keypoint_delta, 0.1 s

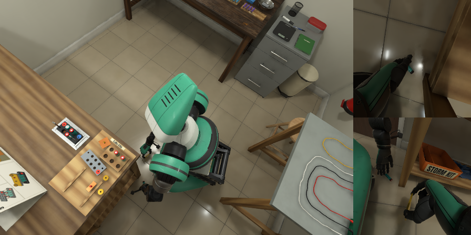R -30 1626 326, 19 95 -24, -77 0 -63, 29, tips 16 17 124, 16 78 126, 7 45 63, -10 43 56, -22 42 51. L -62 1715 121, -23 61 76, -21 -79 57, 28, tips 55 -104 74, 27 -140 101, 4 -154 102, -18 -145 98, -40 -123 85. Base. Camera 1798, 13 91 39, 99 -14 0

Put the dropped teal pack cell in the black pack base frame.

R500500500488500491511500510t502526494i502473494m500500500r500500500l500500500 L500499505489497499494504495t501500501i500497496m500500500r500500500l500500501 B500500500
